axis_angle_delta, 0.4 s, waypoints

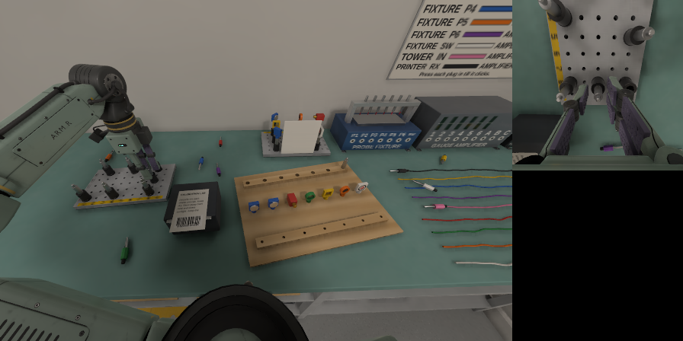R 697 192 67, 0 0 -100, 99 -13 0, 28. Base. Camera 235 -20 452, 69 -18 -70, -25 -97 0

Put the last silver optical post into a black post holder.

position: -0.1 -0.5 3.4; rotation: -0.51 0.81 0.29 0.1
base: 0.0 0.0 0.0
